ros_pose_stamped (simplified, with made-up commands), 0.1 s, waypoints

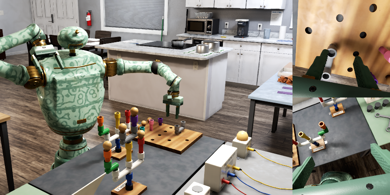R 291 -203 459, 60 14 -78, 23 -97 0, 110. L 466 437 130, 0 -1 -100, -93 -37 1, 50. Base. Camera 1771 -721 781, -77 57 -30, 59 81 1
right_pose: {position: {x: 0.2910, y: -0.2035, z: 0.4591}, orientation: {x: -0.938, y: -0.107, z: -0.326, w: 0.040}}
right_gripper: {position: 0.1100}
left_pose: {position: {x: 0.4662, y: 0.4368, z: 0.1298}, orientation: {x: 0.827, y: -0.561, z: 0.002, w: 0.007}}
left_gripper: {position: 0.0499}
base: {forward: 0.0000, left: 0.0000, turn_left: 0.000}

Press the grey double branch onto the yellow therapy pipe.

right_pose: {position: {x: 0.2908, y: -0.2038, z: 0.4592}, orientation: {x: -0.938, y: -0.107, z: -0.326, w: 0.039}}
left_pose: {position: {x: 0.4622, y: 0.5035, z: 0.0886}, orientation: {x: 0.823, y: -0.568, z: 0.001, w: 0.002}}
base: {forward: 0.0002, left: -0.0005, turn_left: 0.000}
